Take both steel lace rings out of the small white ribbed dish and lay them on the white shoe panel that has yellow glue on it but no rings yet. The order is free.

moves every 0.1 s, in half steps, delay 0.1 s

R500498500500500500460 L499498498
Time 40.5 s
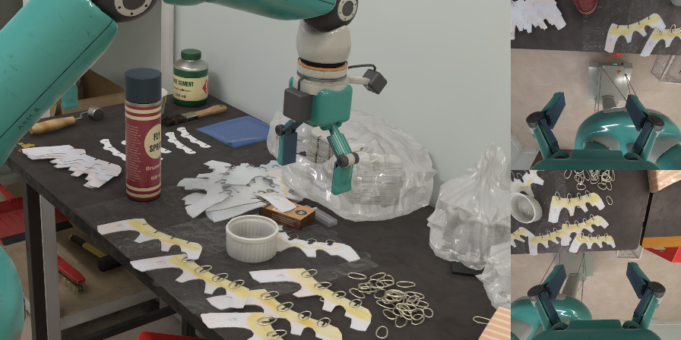C524 R524619507500600500561500421096e467547465 L423624584500600500561500421096e360534569

R495504512502502499460
R488514529503504496460
R480526549503504494460
R476534567505506493460
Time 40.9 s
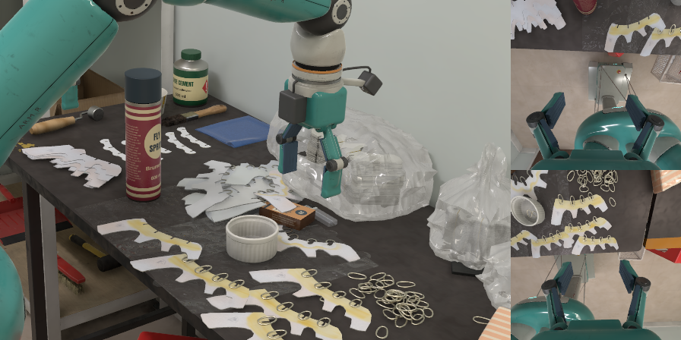C524 R522623513502600501559500420063e467547467 L423624584500600500561500421096e360534569

R473540577507508492460
R470542581506510490460
R470544581506510490466
R470542581507508492500
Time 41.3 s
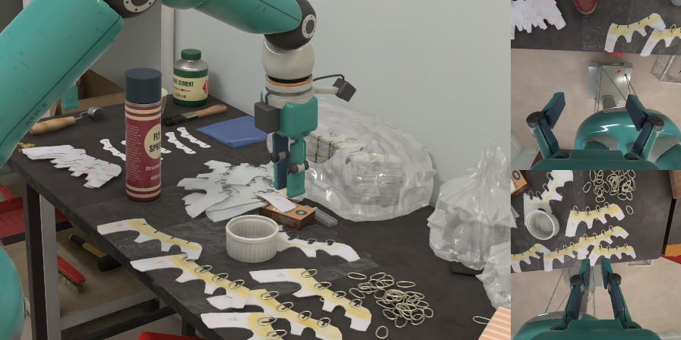C524 R516632530509599505554499416005e467549476 L423624584500600500561500421096e360534569

R470542581507508492500
R470542581506510490500
R470544581506510490500
R470544581506508490500
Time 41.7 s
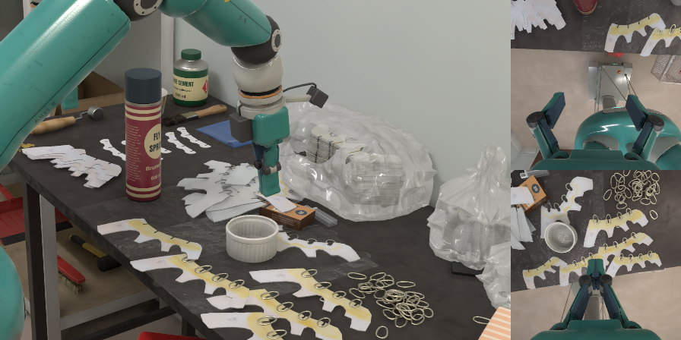C524 R510642547516598508548500412000e466553487 L423624584500600500561500421096e360534569

R472544580506508490500
R472544580506508490500
R474550572506508490500
R476558558506508490500
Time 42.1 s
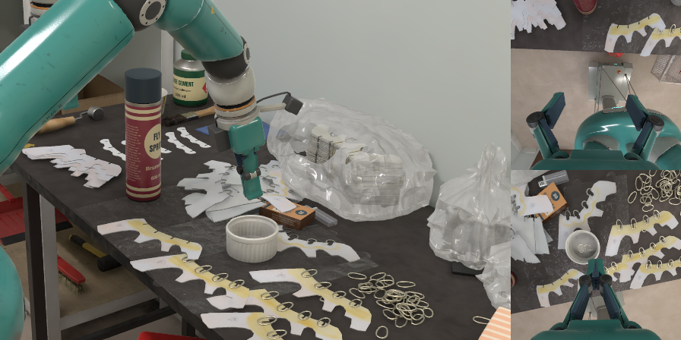C524 R504653564523597511543500409000e464561501 L423624584500600500561500421096e360534569

R484554540504508491500
R490544523
R495526512503502496500
hold
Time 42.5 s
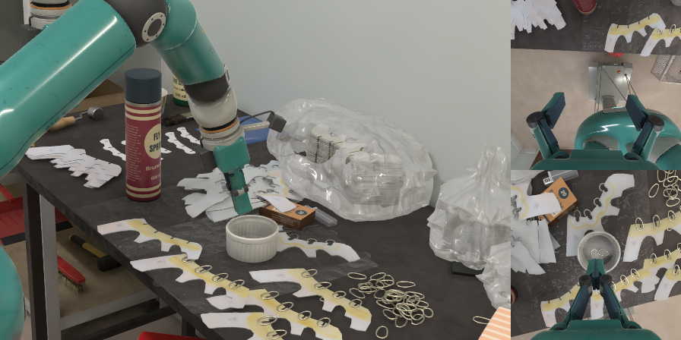C524 R502663570528595512539500408000e464567508 L423624584500600500561500421096e360534569

R499498498
hold
R499498498
hold
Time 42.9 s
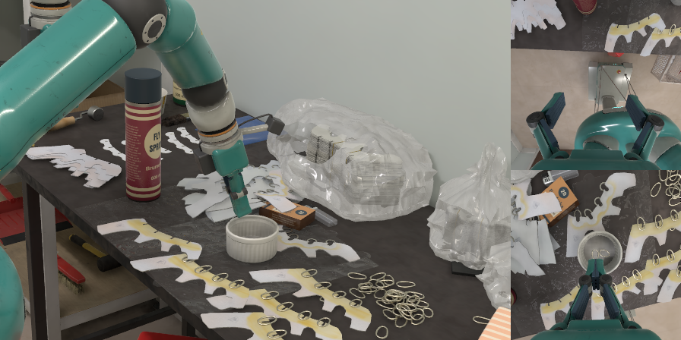C524 R502663570529595512539500408000e464567507 L423624584500600500561500421096e360534569

hold
R499496498
hold
hold
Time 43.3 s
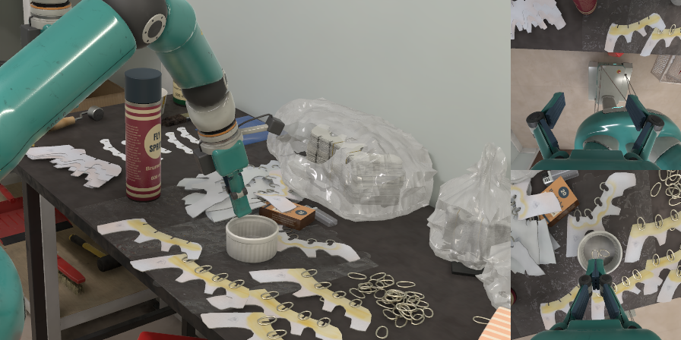C524 R502663570529595512539500408000e464567507 L423624584500600500561500421096e360534569

R500498500
R504510503502500495500
R507526505502500490500
R510540506502500490500
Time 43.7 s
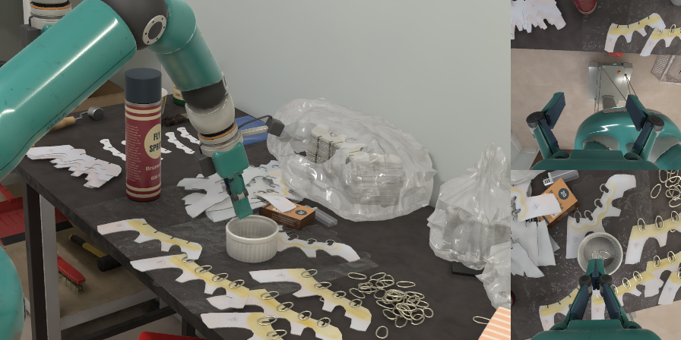C524 R502666571532594513539499408000e464568509 L423624584500600500561500421096e360534569

R512542505
R508536503
R504526503502500499500
R501516502
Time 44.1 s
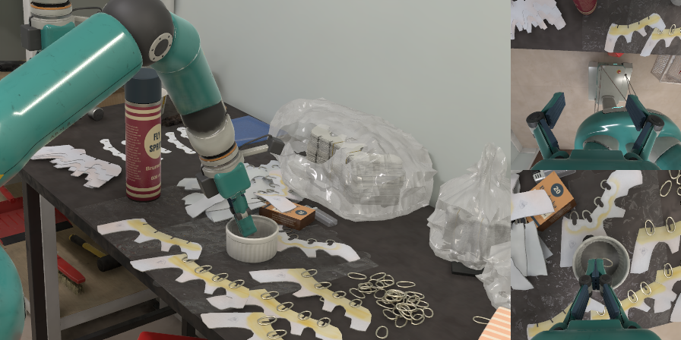C524 R504674572534593513539499408000e466574511 L423624584500600500561500421096e360534569

R500508500
R499502498
hold
hold
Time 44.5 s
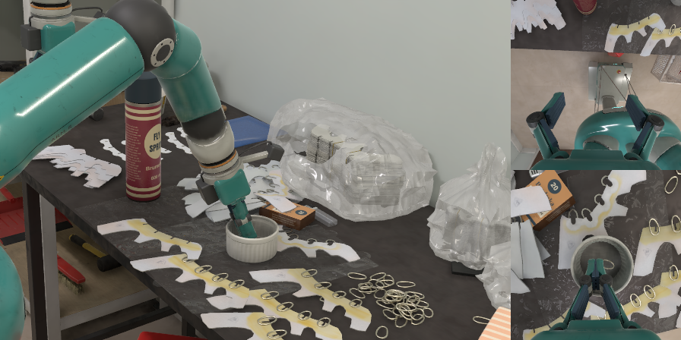C524 R504675572534593514539499408000e466575511 L423624584500600500561500421096e360534569

hold
R500498500
R500502500
R500504500
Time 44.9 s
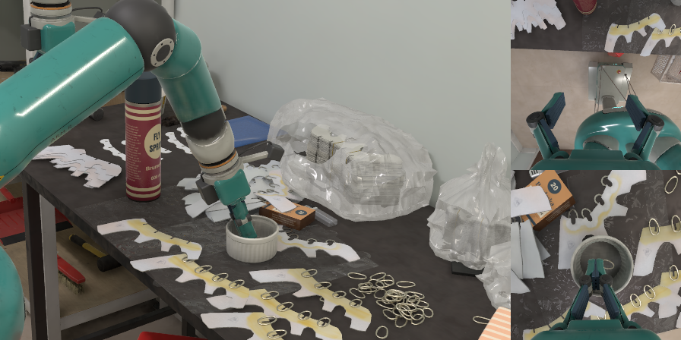C524 R504676572534593514539499408000e466575512 L423624584500600500561500421096e360534569

R500504500501500497500
R499504498
R497504499500500500500
R497506499
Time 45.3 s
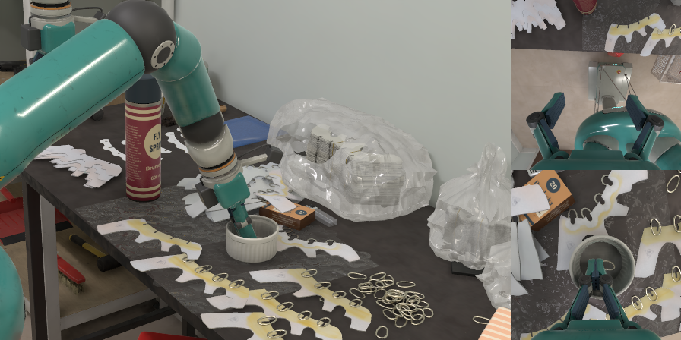C524 R505677572535593514539499408000e467576512 L423624584500600500561500421096e360534569

R499508498
R500498500
hold
hold
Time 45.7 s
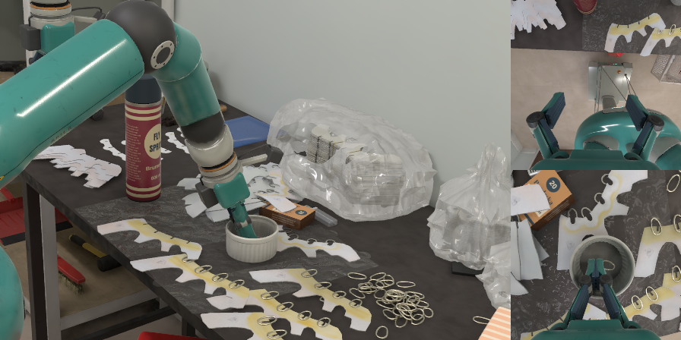C524 R505677572535593514539499408000e467576512 L423624584500600500561500421096e360534569

R499498498
hold
hold
R497498499
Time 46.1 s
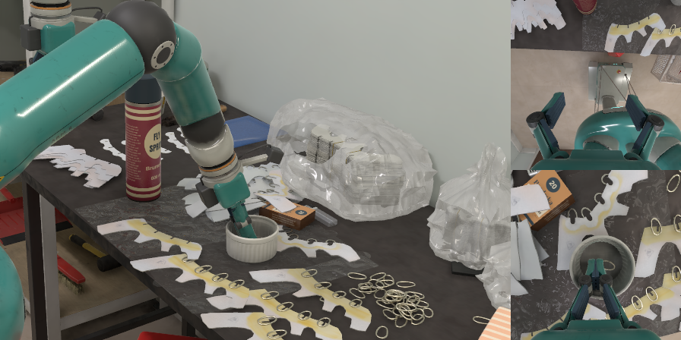C524 R505677572535593514539499408000e467576512 L423624584500600500561500421096e360534569

R499500498500498500500
R502500499500488500500
R506500499500476500500
R509500500499470498500
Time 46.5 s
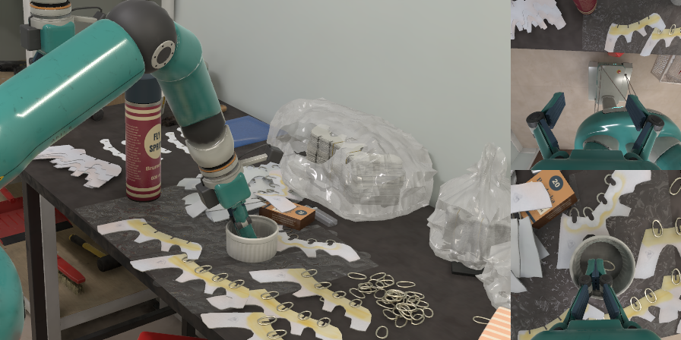C524 R505677572533593517546499411000e467575511 L423624584500600500561500421096e360534569

R509500500499468498500
R509500500500468500500
R509500500500468500500
R509500500502468499500
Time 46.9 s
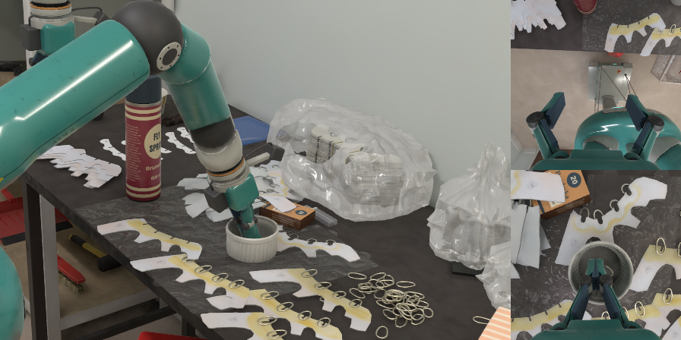C524 R507677572529593524565499424000e470575508 L423624584500600500561500421096e360534569

R509498500501470497500
R507498501501480497500
R503498501500492500500
R500494500
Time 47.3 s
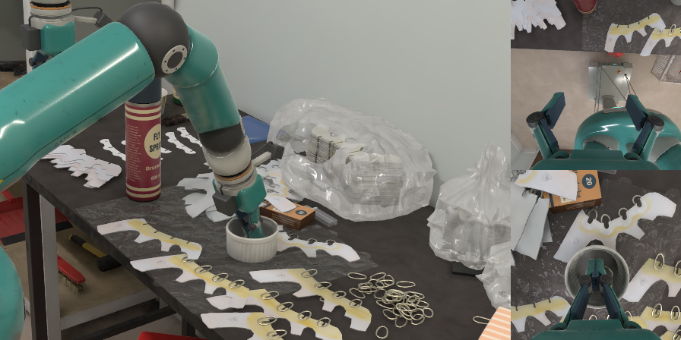C524 R508677572527592528576498435000e471575506 L423624584500600500561500421096e360534569

R500490500502500499500
R502490499507500492500
R502494499513500486500
R500496500518498486521
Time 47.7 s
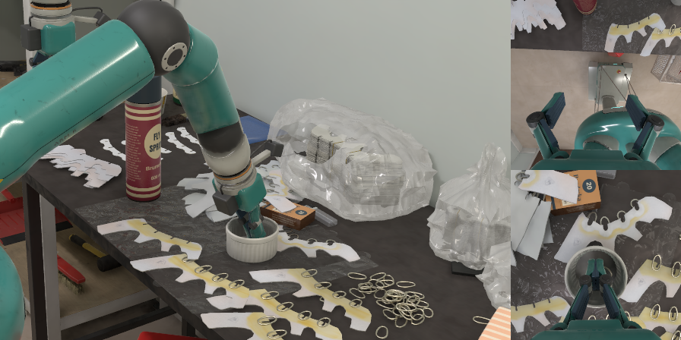C524 R508676572531589532576497435000e471574505 L423624584500600500561500421096e360534569

R498496501518498486500
R497496499516498487500
R496496502514498488500
R499496503512498492500
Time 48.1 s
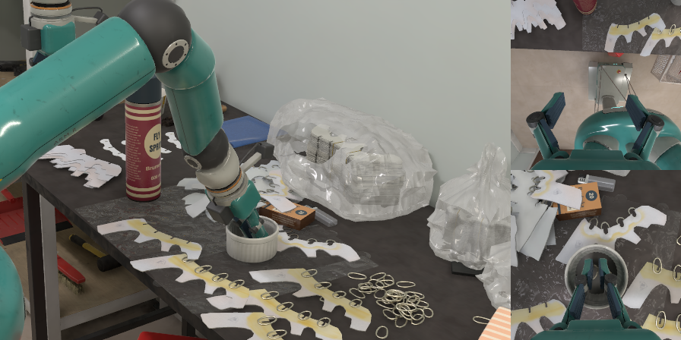C524 R508676572537583542576498436016e472572503 L423624584500600500561500421096e360534569

hold
hold
hold
hold
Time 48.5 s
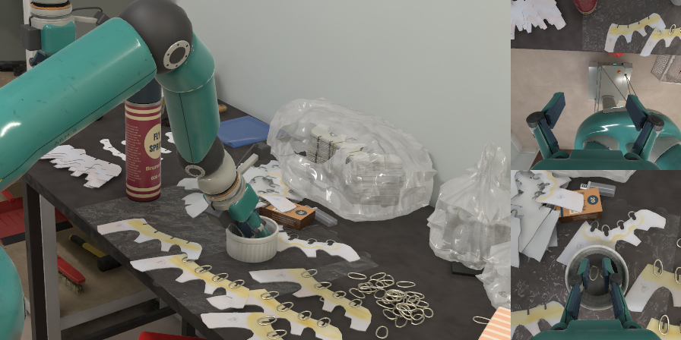C524 R508676572539580545577499436021e472573503 L423624584500600500561500421096e360534569

R496498502496496502479
R495496507494492505500
R495496507496492505500
hold
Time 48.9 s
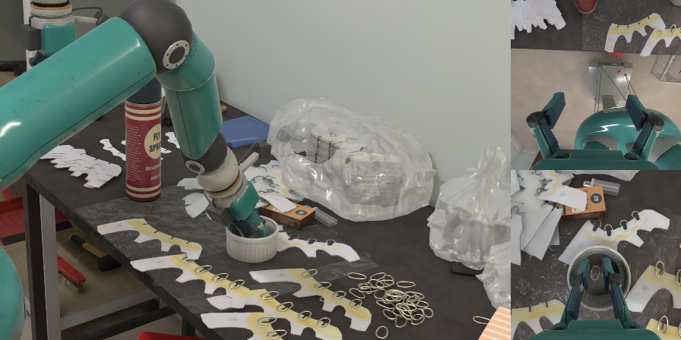C524 R507675573535583544579499439015e472573503 L423624584500600500561500421096e360534569

hold
hold
hold
hold
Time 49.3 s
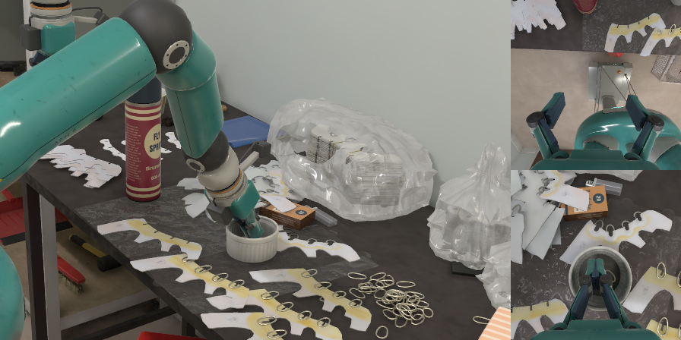C524 R507676573535583544580499440000e472573503 L423624584500600500561500421096e360534569

hold
R500500500
R500504500503500501500
R499506498
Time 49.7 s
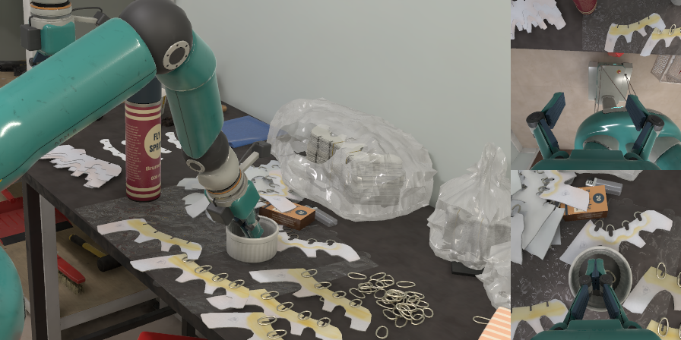C524 R507676573535582545580499440000e473573503 L423624584500600500561500421096e360534569

R499504498500500500500
R499504498
R500508500
R500498500
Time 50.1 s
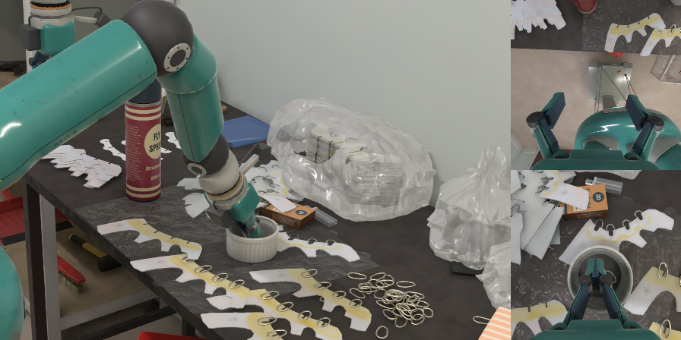C524 R507677573535582545580499440000e473573503 L423624584500600500561500421096e360534569

hold
hold
hold
hold
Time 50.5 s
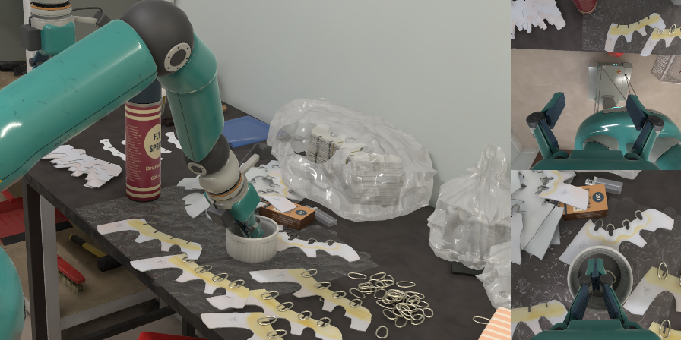C524 R507676573535582545580499440000e473573503 L423624584500600500561500421096e360534569

hold
hold
R500498500500498500500
R501498502500486500500
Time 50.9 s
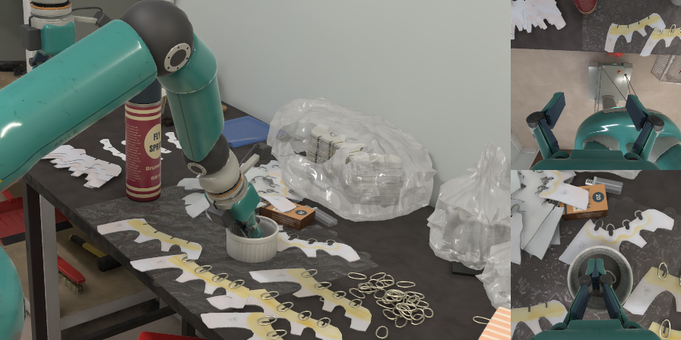C524 R507676573535582545580499440000e473573503 L423624584500600500561500421096e360534569

R505498504500474500500
R506500503500470500500
R508500503500472500500
R506498503500480500500
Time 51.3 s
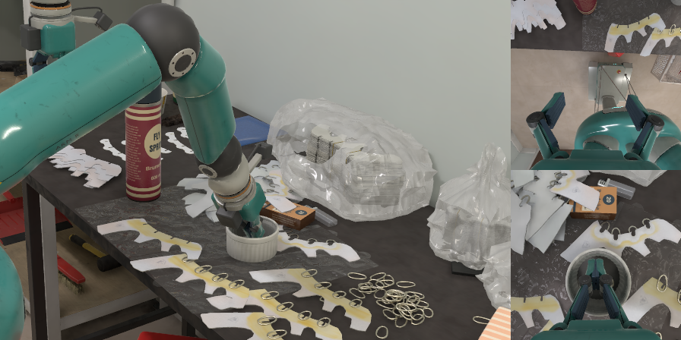C524 R508677574526582550589499455000e475574501 L423624584500600500561500421096e360534569

hold
R501496502
R498492501
R499492498500504500500
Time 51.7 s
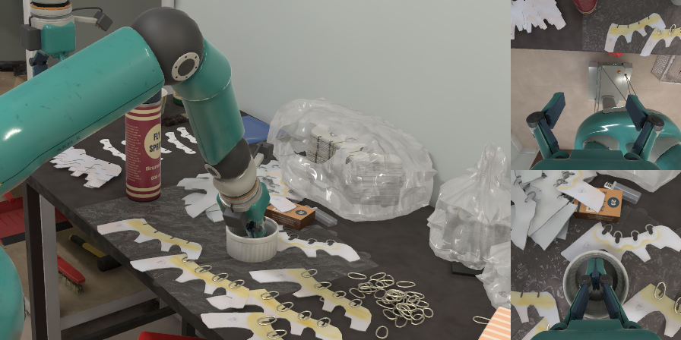C524 R509676574523582552592499460000e476575500 L423624584500600500561500421096e360534569

R500494496502510499500
R497496495502516499521
R497496495504520498500
R497496495505522497500
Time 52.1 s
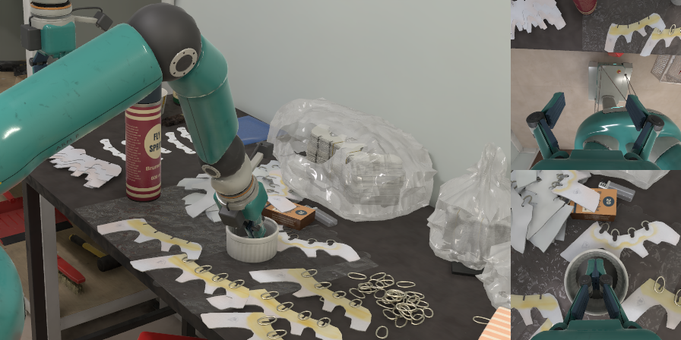C524 R508676573529582550587499451000e475573500 L423624584500600500561500421096e360534569

R497496495505518497500
hold
hold
hold
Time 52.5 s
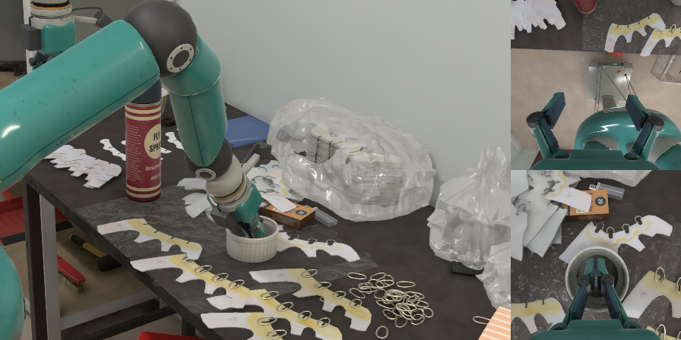C524 R508676573534580550583499444007e474573501 L423624584500600500561500421096e360534569

hold
hold
R499500498498504501500
R499504498497508499500
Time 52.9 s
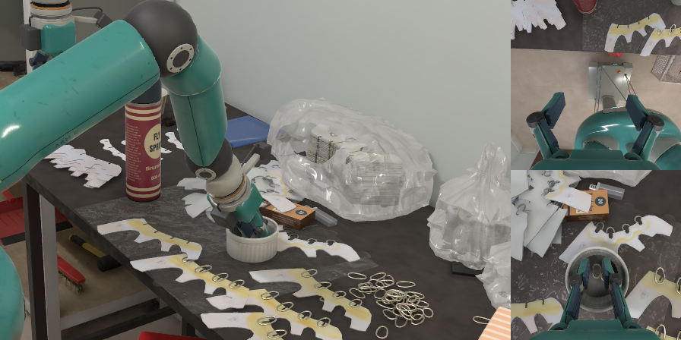C524 R508676573534580549582499443021e474573501 L423624584500600500561500421096e360534569

R499504498
R499504498500502500500
hold
hold
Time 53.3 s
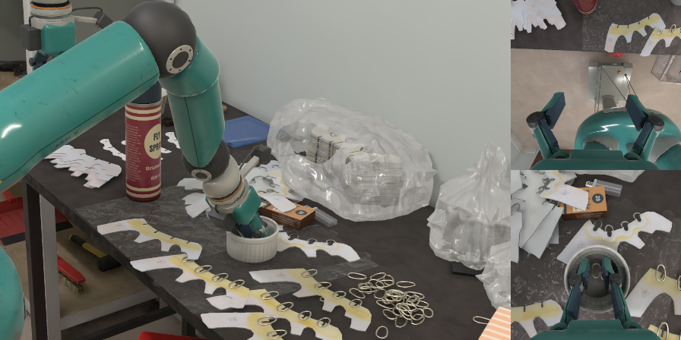C524 R508677573536580548581499441021e474574502 L423624584500600500561500421096e360534569

hold
R500500500500500500494
hold
hold
hold
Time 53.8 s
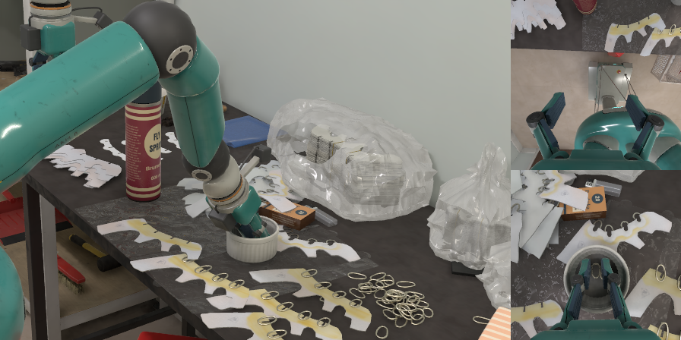C524 R508677573536580548581499441016e474574502 L423624584500600500561500421096e360534569

R500498500
R500496500
R500494500
R498490501
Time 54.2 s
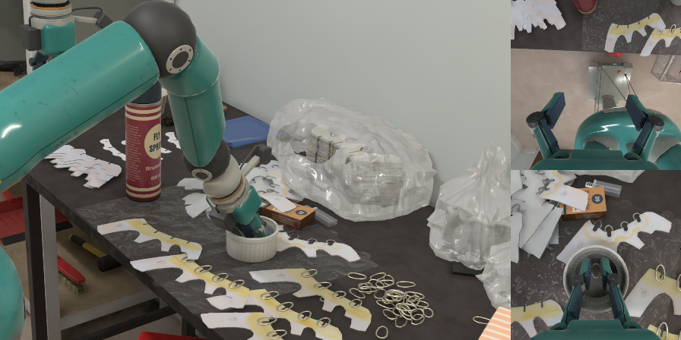C524 R508676573536580548581499441015e474573502 L423624584500600500561500421096e360534569

R498486501
R500482500500500500503
R499484498
hold
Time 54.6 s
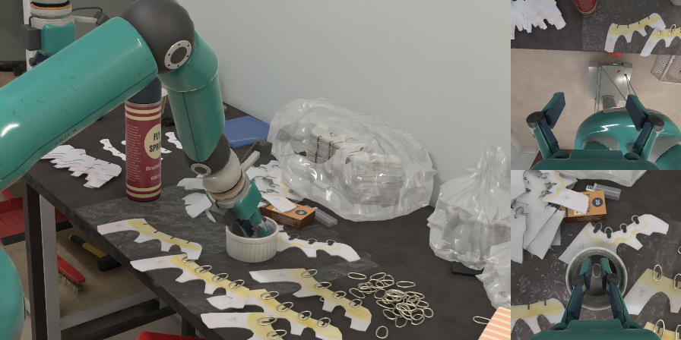C524 R508674573535581547581499441017e473572501 L423624584500600500561500421096e360534569

hold
hold
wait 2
R500496500502500499482
R500496500502498499503
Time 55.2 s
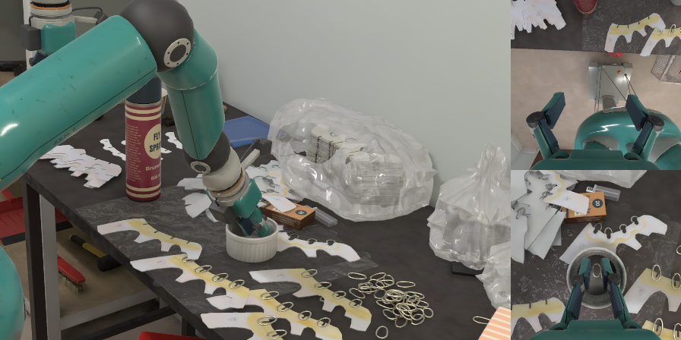C524 R508674573536580548581499441018e473571501 L423624584500600500561500421096e360534569

hold
hold
hold
hold
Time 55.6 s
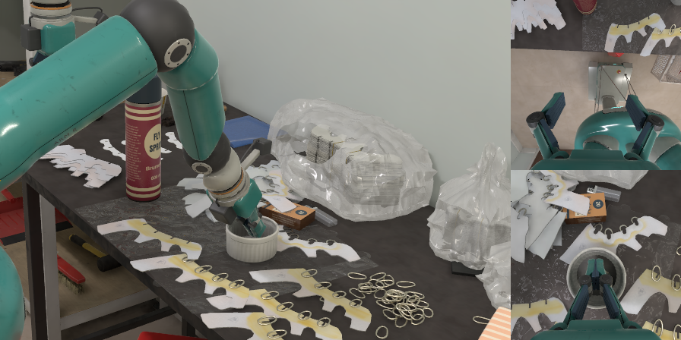C524 R508674573535580548581499442002e473571501 L423624584500600500561500421096e360534569

hold
hold
hold
R499498498
R499504498500496500500
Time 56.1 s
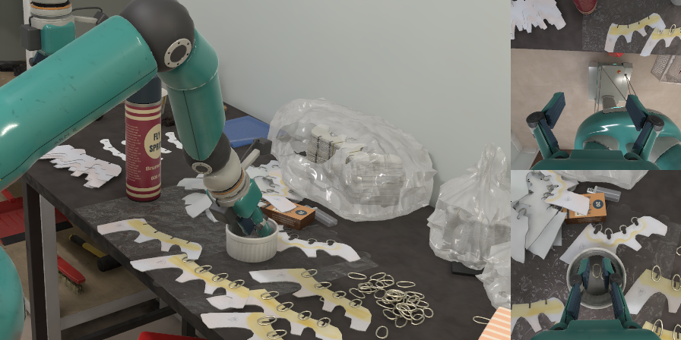C524 R508674573535580548581499442021e473571501 L423624584500600500561500421096e360534569

R500510500500490500500
R500510500
R500508500
R498504501
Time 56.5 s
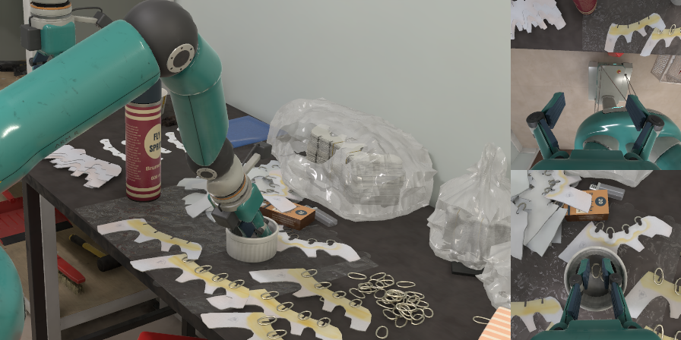C524 R508676573533580550584499446021e474573501 L423624584500600500561500421096e360534569

R498502501
R499500498
hold
hold
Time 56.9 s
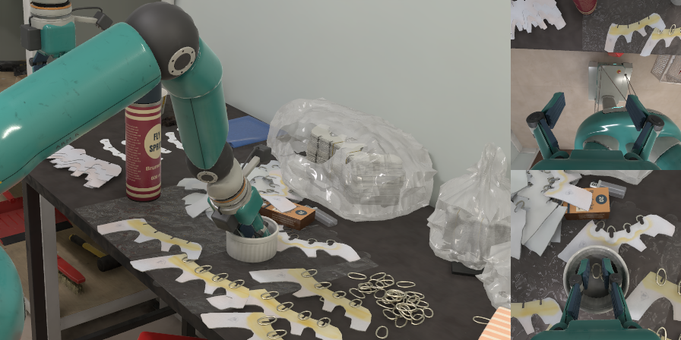C524 R508677573533580550584499446021e474574501 L423624584500600500561500421096e360534569

hold
R500498500500500500496
hold
hold
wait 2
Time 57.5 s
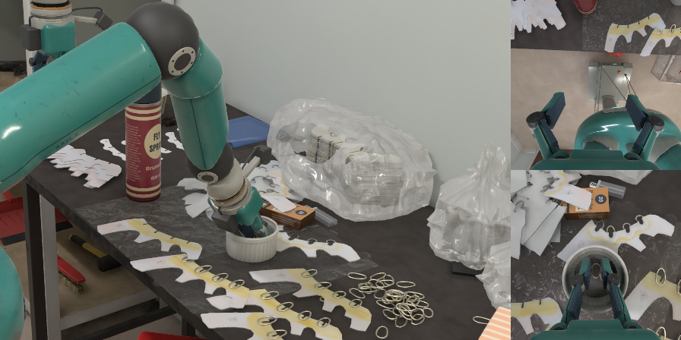C524 R508677573533580550584499446017e474574501 L423624584500600500561500421096e360534569

R498496501
R498492501
R498488501
R499484498
R499482498
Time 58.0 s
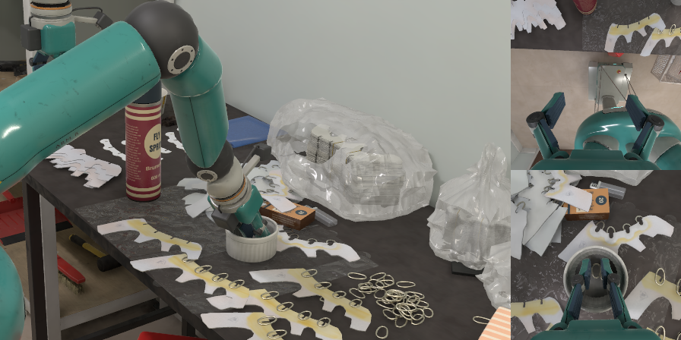C524 R508676573533580550584499446017e474573501 L423624584500600500561500421096e360534569

R500484500
hold
hold
hold
